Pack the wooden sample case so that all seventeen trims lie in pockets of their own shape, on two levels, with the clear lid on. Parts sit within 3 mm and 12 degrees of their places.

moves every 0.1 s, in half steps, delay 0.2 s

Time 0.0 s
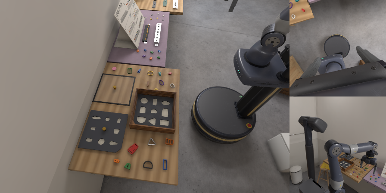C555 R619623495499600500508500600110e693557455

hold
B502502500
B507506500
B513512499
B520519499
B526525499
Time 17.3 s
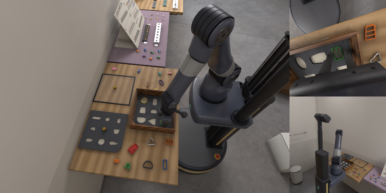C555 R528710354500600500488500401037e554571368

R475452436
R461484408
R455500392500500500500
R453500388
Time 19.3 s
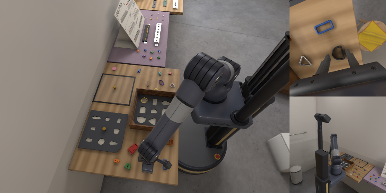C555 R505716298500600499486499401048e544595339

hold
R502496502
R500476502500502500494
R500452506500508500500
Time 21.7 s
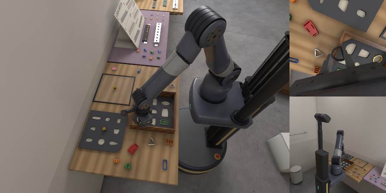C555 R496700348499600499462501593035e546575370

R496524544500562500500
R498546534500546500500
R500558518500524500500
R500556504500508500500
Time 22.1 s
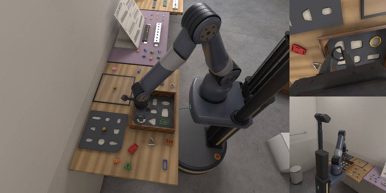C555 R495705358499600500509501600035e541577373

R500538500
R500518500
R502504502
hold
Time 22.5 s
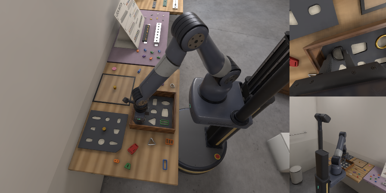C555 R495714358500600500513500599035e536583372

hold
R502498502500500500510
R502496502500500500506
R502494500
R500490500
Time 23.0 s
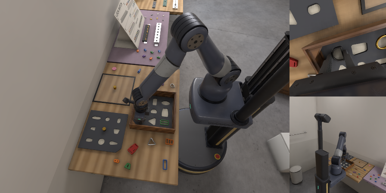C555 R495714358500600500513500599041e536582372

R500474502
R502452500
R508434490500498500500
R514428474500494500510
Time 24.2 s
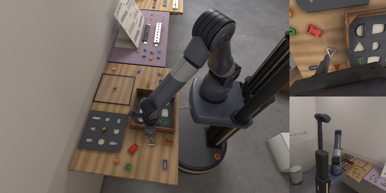C555 R507703330499600500493500600051e549577358

R502528500
R500508502498500500500
hold
hold
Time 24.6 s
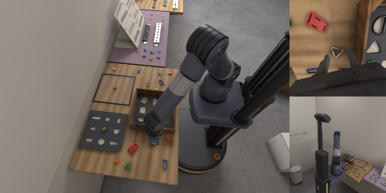C555 R509712327499600500490500600051e546581354

R500514502
R500530502
R500528500
R502518502500500500483
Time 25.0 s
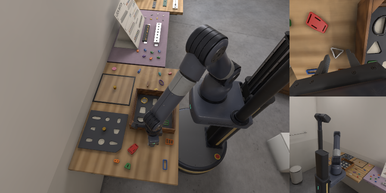C555 R509714327499600499490501600051e544584353

R502508502
hold
hold
R502496502
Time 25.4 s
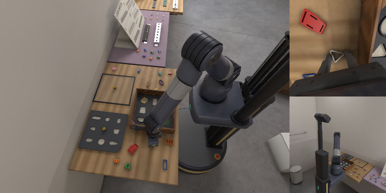C555 R509717327499600500490500600039e543585352

R502476502500500500493
R502452504500502500504
R502424520500514500500
R504414542500530500500
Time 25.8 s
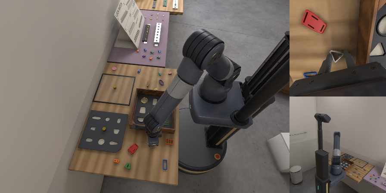C555 R509712327499600500491500600038e546582354

R507432566500546500500
R511464584500558500500
R511488592500566500500
R511502590500564500500
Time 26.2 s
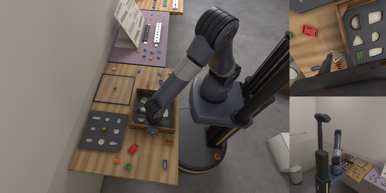C555 R510699340499600499522501597038e553572366

R509532574500552500500
R505558552502536500500
R504568528502520500500
R502560510
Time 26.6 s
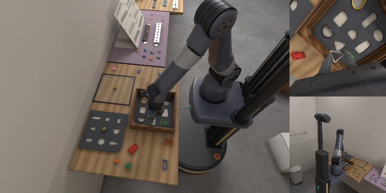C555 R512705356499600499558501581038e549572372

R502538502
R500516500
hold
hold
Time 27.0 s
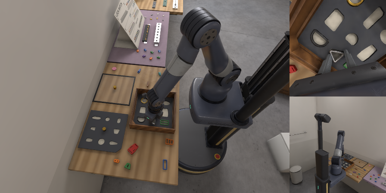C555 R512714357499600500561501579038e543578369

hold
R502498502500500500510
R502498502500500500506
hold
hold
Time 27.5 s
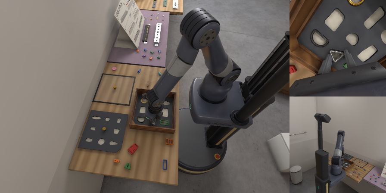C555 R512714357499600500561501579046e543578369

hold
R502494502
R502482502
R502464502
R502444492500504500500
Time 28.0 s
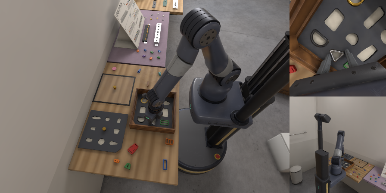C555 R512714357499600500561501579044e544577370

R504428478500512500500
R510438450500526500490
R521468418498542500500
R525492394498554500500
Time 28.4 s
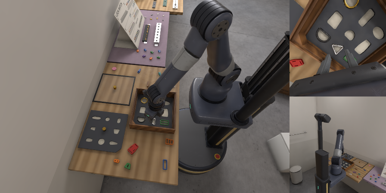C555 R513701353499600500566501575044e554570371

R527500384500560500500
R527500378500562500500
R529500382498562500500
R529514382498562500500
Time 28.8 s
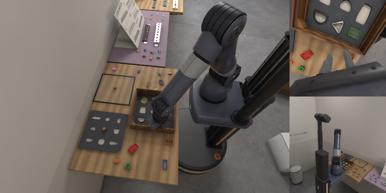C555 R518699330499600500590501543034e558572359

R527540386498560500500
R521556404498550500500
R515556436498534500500
R508542468498518500500
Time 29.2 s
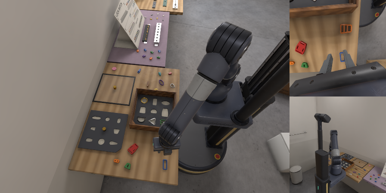C555 R524704304499600500600501500034e558581343

R502520490
hold
hold
hold
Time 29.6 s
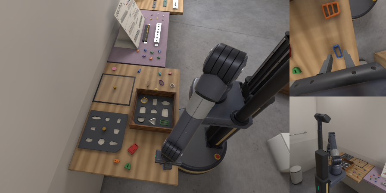C555 R526711298499600499599501488034e557585339

hold
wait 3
R500514502500496500500
R500528502500492500500
R502530502
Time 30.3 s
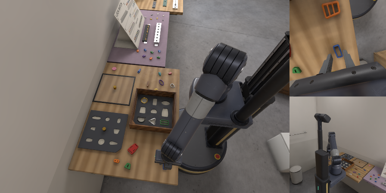C555 R525712298499600499599501489034e556586338

R502520502500498500483
R502508502
hold
hold
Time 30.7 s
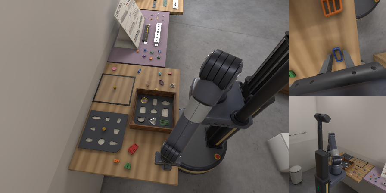C555 R526717298500600500600500492024e555589336

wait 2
R500496502498500500494
R500476504
R500454510500500500500
R498428538
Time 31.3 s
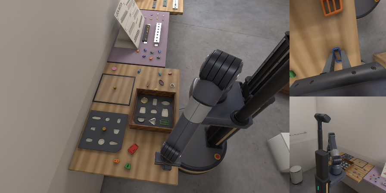C555 R525717298500600499600500492021e555587337

R493416570
R491440598500502500500
R489474612
R487494616
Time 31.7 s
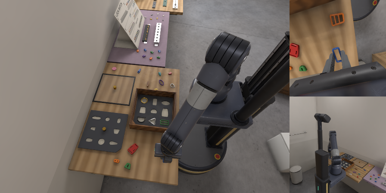C555 R524702308499600498600501492021e559575351

R487498614502502500500
R489500614
R489500618
R489500616500502500500
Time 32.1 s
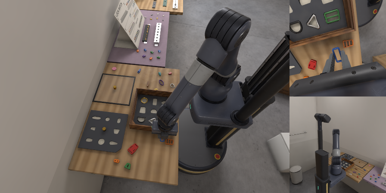C555 R521700333499600499600501490021e558570364

R489500616
R487500616502502500500
R489500618
R489500618502502500500
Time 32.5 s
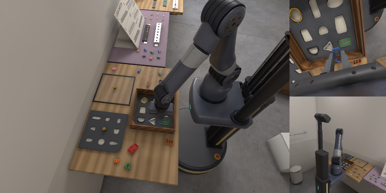C555 R519700358499600498599500489021e556567376

R487504612
R491524592
R493548568
R496560536
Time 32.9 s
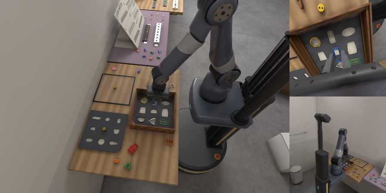C555 R516701383499600499599501488021e553568388

R498560512
R500540502
R500518500
hold
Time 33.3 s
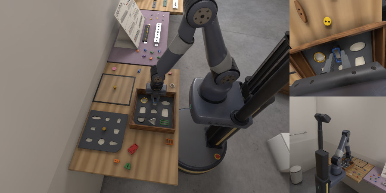C555 R515713389500600500599500488021e542575390

hold
R502500500
hold
R502500500500502500510
R500498500500502500506
hold
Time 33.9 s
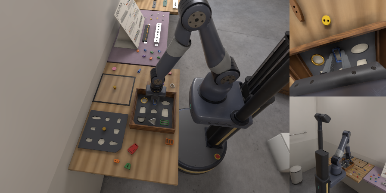C555 R515715389499600500599501488021e541575390

hold
R502498502
R502496502
R502492502
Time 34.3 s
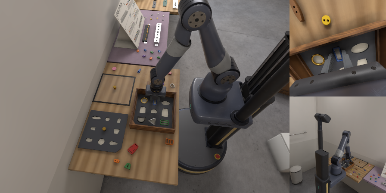C555 R515714389499600500599501487027e541575390

R502474502500498500500
R504452510500496500513
R514434540500486500500
R523432574500472500500
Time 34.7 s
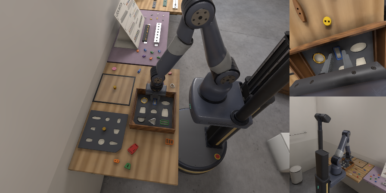C555 R515709390499600500599501488030e547571391

R531454600500462500500
R537488614500456500500
R539524620500452500500
R537552612500456500500
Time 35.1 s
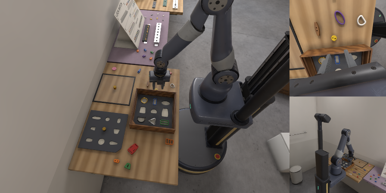C555 R521699410499600500599501514040e559565401

R527560582502468498500
R518554550502480498500
R508530522502490500500
R502510508
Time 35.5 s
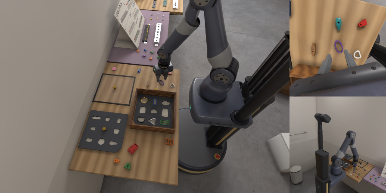C555 R527710428499600499592501538040e552572415

hold
hold
R502500500
hold
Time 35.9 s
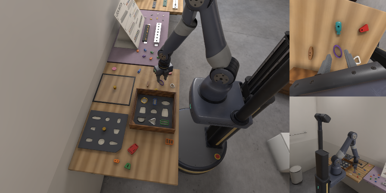C555 R527712429499600500592501540040e551573416

R502502498
hold
R502500500
hold
hold
